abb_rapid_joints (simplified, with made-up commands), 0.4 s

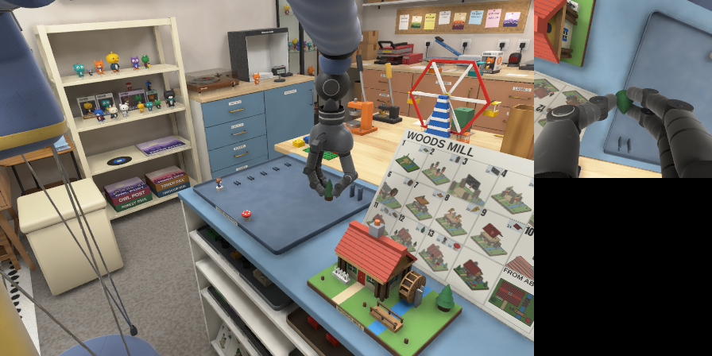R joints 90 76 -109 107 -71 -6 25, 610 -597 138, 0 1 -100, -8 100 1, 12, tips 0 -20 176, 15 14 177, -15 15 177. Torso joints 850. Camera -47 -1036 544, 63 64 -43, 69 -72 -7
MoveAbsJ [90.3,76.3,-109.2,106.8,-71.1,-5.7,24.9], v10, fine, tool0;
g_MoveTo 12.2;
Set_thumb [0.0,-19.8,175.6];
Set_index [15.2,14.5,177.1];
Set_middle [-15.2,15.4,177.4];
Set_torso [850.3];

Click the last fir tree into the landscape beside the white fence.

MoveAbsJ [88.6,86.7,-108.2,111.2,-71.1,-6.9,18.7], v300, fine, tool0;
g_MoveTo 0.0;
Set_thumb [0.0,-3.0,168.7];
Set_index [15.2,1.7,172.2];
Set_middle [-15.2,1.5,171.5];
